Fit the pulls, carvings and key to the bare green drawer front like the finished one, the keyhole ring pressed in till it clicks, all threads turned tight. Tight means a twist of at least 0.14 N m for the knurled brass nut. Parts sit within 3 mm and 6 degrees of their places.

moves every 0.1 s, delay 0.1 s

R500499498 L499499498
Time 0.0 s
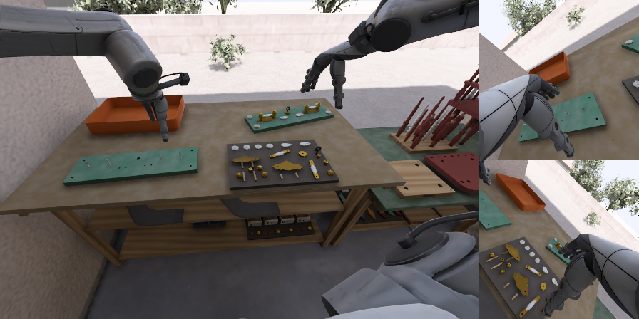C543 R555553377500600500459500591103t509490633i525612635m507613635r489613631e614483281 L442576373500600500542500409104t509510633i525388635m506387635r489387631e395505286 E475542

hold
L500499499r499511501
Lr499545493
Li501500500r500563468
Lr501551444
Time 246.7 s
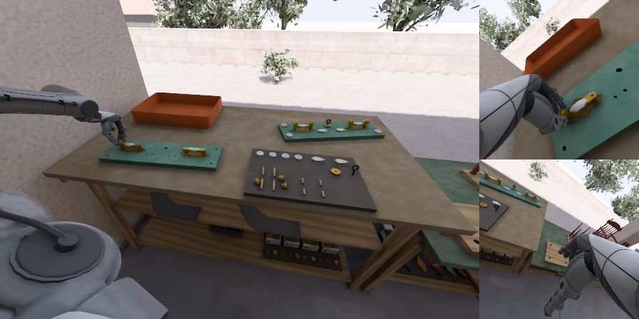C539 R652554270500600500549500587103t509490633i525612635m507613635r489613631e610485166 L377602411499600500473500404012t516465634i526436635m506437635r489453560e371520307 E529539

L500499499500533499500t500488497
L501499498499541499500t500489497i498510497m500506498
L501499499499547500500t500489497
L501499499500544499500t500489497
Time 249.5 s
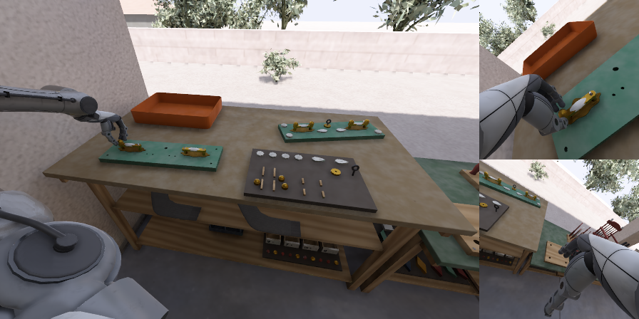C539 R652555270500600500549500587103t509490633i525612635m507613635r489613631e610485166 L377602411500600500479500402022t516468634i525430635m506431635r489456567e371519305 E529539

Lr500500504
L500498499500500500500i500501500
hold
hold
Lt500499500m501501500
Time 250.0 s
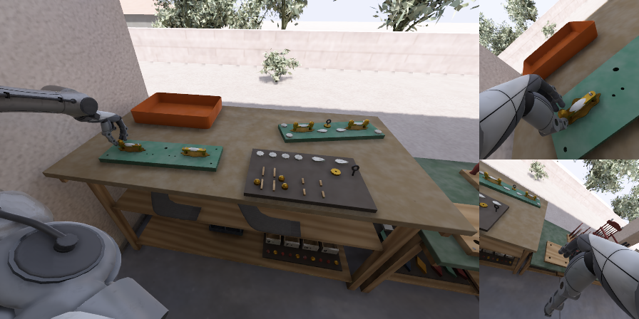C539 R652555270500600500549500587103t509490633i525612635m507613635r489613631e610485166 L377602411500600500479500402022t515468634i525431635m507431635r489456571e371519305 E529539

L500499499t501496500i500503500m501504500
hold
Lt500499500i500504500m500504500
Lt500502500i500504500m500504500
Li500504500m500504500
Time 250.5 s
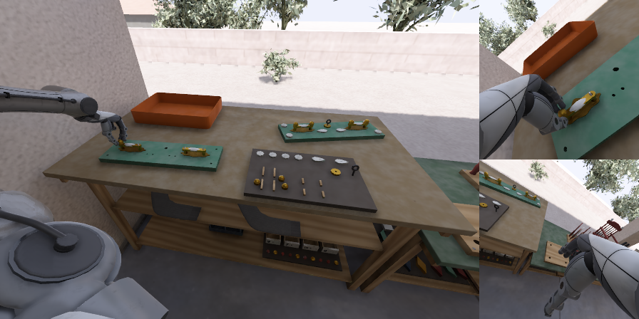C539 R652555270500600500549500587103t509490633i525612635m507613635r489613631e610485166 L377602411500600500479500402016t516467634i525435635m507435635r489456571e371519305 E529539

Lt500497500i500500499m499500500
Lt501491498i499502499m499502498r500500498
Lt501486496i499504498m499505497r500500497
Lt501486496i499506498m500506497r500500497
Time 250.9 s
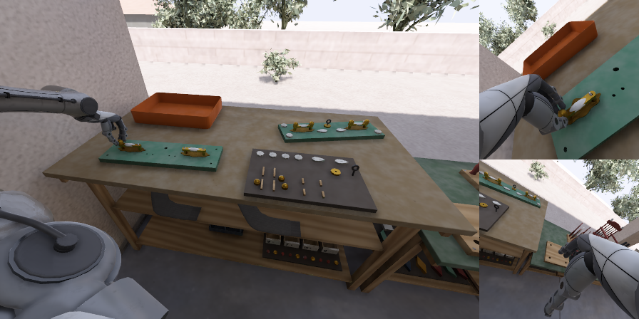C539 R652555270500600500549500587103t509490633i525612635m507613635r489613631e611485166 L377602411500600500479500402014t516465634i525435635m506436635r489456569e371519305 E529539

Lt501488496i499507498r500500497
Lt500488497m500506498r500500497
L500498499500501500500t500488496r500500497
L500498499500506500500t500488496i499506498r500499497
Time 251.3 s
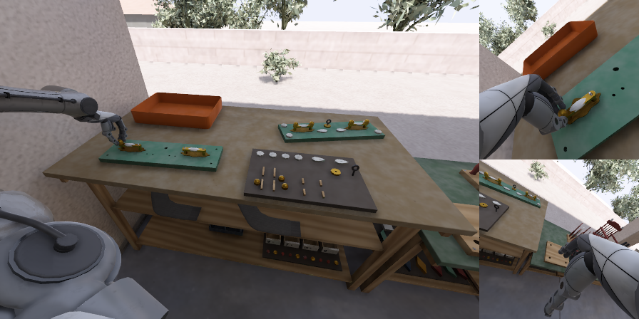C539 R652555270500600500549500587103t509490633i525612635m507613635r489613631e611485166 L377602411500600500479500402013t516465634i525436635m507436635r489456565e371519305 E529539

L500499499500513500500t500488496r500499497
L500499498500522500500t500488497r500499497
L500499498500531500500t500488497r500499497
L500499499500540500500t500489497i499508498r500499498
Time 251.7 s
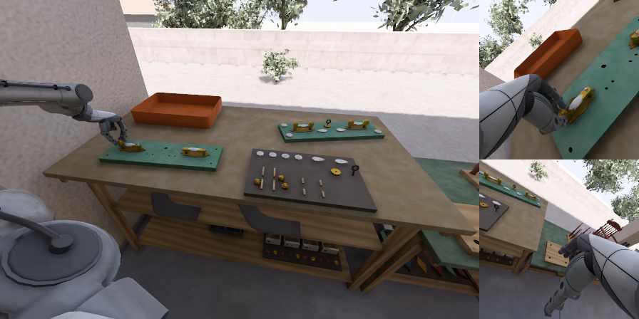C539 R652555270500600500549500587103t509490633i525612635m507613635r489613631e610485166 L377602411500600500450500413012t516464634i525434635m507437634r489455561e372521310 E529539

L501498499500546500500t499490497i499509497m500504498r500499499
L502498499500545499500t499490497
L502498499500539499500t499490497e527525543
L502498498500530500500t499490497
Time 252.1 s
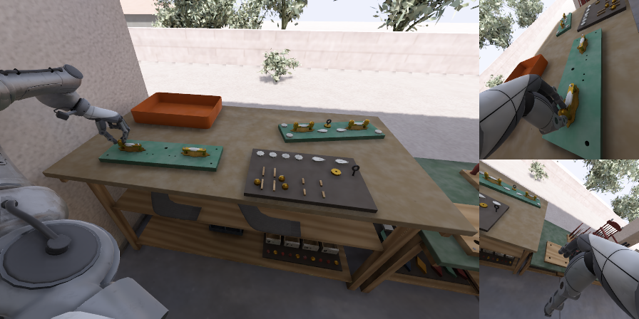C539 R652554270500600500549500587103t509490633i525612635m507613635r489613631e611485166 L377602411501600501409501459011t516464634i526435635m506438634r489454560e381531325 E529539

L502498498500522501500t499490497
L501499498499512501500t499489497i498507498m500503499
L501499498499505501500t499489497
Lt499488496i499506498
